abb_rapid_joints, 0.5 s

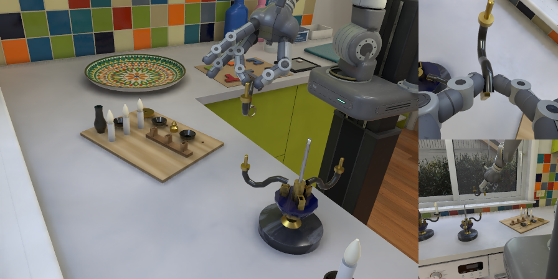R joints 18 -2 31 123 44 26 5, 590 216 335, 57 43 -70, 72 -67 17, 7, tips 0 -16 175, 30 100 174, 0 14 178, -30 94 177. Torso joints 835. Camera 1015 836 609, -40 -76 -50, -90 44 5
MoveAbsJ [17.6,-2.2,31.4,123.2,43.8,26.3,5.5], vmax, fine, tool0;
g_MoveTo 6.6;
Set_thumb [0.0,-16.0,175.4];
Set_index [30.3,100.2,174.4];
Set_middle [0.0,13.8,178.1];
Set_ring [-30.3,94.4,176.5];
Set_torso [834.8];

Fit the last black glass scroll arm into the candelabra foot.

MoveAbsJ [11.7,-1.2,37.4,118.2,37.1,26.8,13.8], vmax, fine, tool0;
g_MoveTo 0.0;
Set_thumb [0.0,7.6,163.9];
Set_index [30.3,99.8,174.6];
Set_middle [0.0,-20.3,158.1];
Set_ring [-30.3,94.3,176.6];
